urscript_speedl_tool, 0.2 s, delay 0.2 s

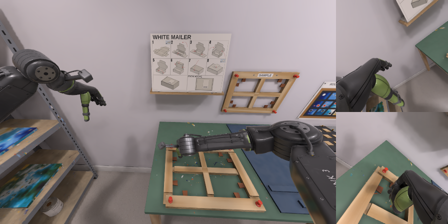R 65 532 390, 0 100 -1, 5 1 100, 0, tips 21 44 81, 18 47 124, 6 43 74, -10 40 66, -23 39 60. L -307 252 405, 0 100 1, -5 1 -100, 96, tips 15 12 123, 21 -106 124, 4 -106 125, -13 -107 122, -28 -104 102. Base. Camera 589, 0 54 84, 100 0 0

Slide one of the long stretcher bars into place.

speedl(in_tool([0.001, 0.001, 0.009, 0.00, 0.00, 0.00]), a=5) # right
rq_move(255) # right
set_thumb([0.000, 0.000, 0.000]) # right
set_index([0.000, 0.000, 0.000]) # right
set_middle([0.000, 0.000, 0.000]) # right
set_ring([0.000, 0.000, 0.000]) # right
set_little([0.000, 0.000, 0.000]) # right
speedl(in_tool([0.000, 0.002, -0.001, 0.00, 0.00, 0.00]), a=5) # left
rq_move(0) # left
set_thumb([0.000, 0.000, 0.000]) # left
set_index([0.000, 0.000, 0.000]) # left
set_middle([0.000, 0.000, 0.000]) # left
set_ring([0.000, 0.000, 0.000]) # left
set_little([0.000, 0.000, 0.000]) # left
set_base([0.000, 0.000, 0.00])
